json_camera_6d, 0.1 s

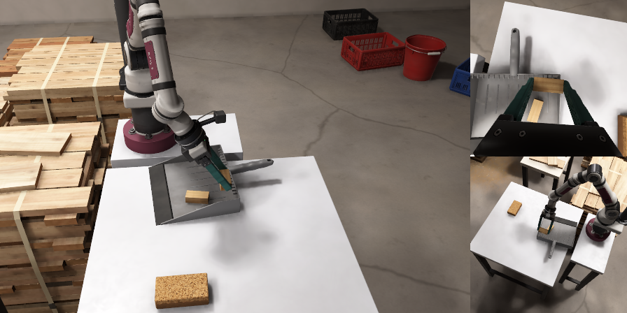R -26 52 1114, 50 66 56, 15 58 -80, 59. Camera 801, 0 -80 -60
{"arm": {"position": [-0.026, 0.052, 1.114], "rotation": [0.853, -0.487, -0.189, 0.150, 0.575, -0.804], "gripper": 0.059}}

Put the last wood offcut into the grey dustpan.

{"arm": {"position": [-0.054, 0.032, 1.159], "rotation": [0.825, -0.557, -0.095, 0.286, 0.557, -0.779], "gripper": 0.049}}
